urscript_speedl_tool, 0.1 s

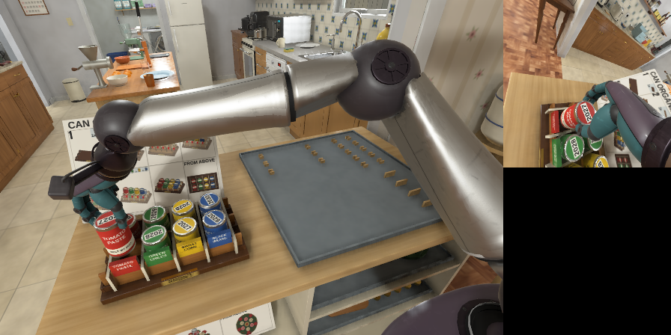R -304 353 349, 0 100 1, -96 0 29, 47, tips 15 15 124, 24 77 125, 7 77 126, -10 43 56, -22 42 51. Base. Camera 528, -3 57 82, 100 5 0

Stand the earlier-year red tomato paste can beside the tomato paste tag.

speedl(in_tool([0.003, 0.000, 0.089, 0.00, 0.00, 0.00]), a=5)
rq_move(168)
set_thumb([0.000, 0.000, 0.000])
set_index([0.000, 0.000, 0.000])
set_middle([0.000, 0.000, 0.000])
set_ring([0.000, 0.000, 0.000])
set_little([0.000, 0.000, 0.000])
set_base([0.000, 0.000, 0.00])
